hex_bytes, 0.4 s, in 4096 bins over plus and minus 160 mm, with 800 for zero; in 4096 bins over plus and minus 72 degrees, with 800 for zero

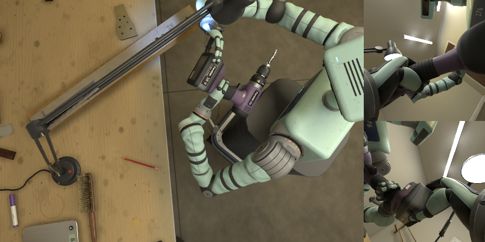R 94 763 322, -25 30 -92, 37 -85 -38, 71, tips 14 -1 105, 18 84 105, 4 81 106. L 153 832 270, 45 39 80, -28 92 -29, 0, tips 13 -37 99, 17 -42 102, 4 -39 99. Camera 1999, 1 99 16, 100 -1 0

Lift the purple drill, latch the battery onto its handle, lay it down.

7FF7F080E8008008001C17E655E8688109CD8098018B980C800800800800800800FFF7FC8168038007E880A80080E7FB
